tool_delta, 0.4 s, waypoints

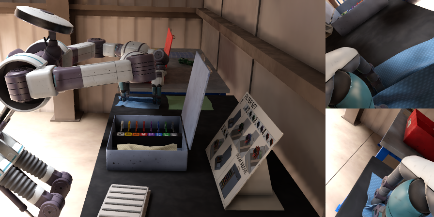R -202 665 2019, 0 100 0, -3 0 100, 0, tips 24 53 151, 32 70 155, 6 63 152. L -18 666 2007, -1 100 0, -2 0 100, 25, tips 23 -40 151, 30 -83 154, 6 -88 154. Base. Camera 1535, 1 34 94, 100 -3 0

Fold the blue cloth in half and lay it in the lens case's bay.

R501500504501500500500t501527488i497478491m500495498 L500502504499500500492t499498499i500505499m500505499
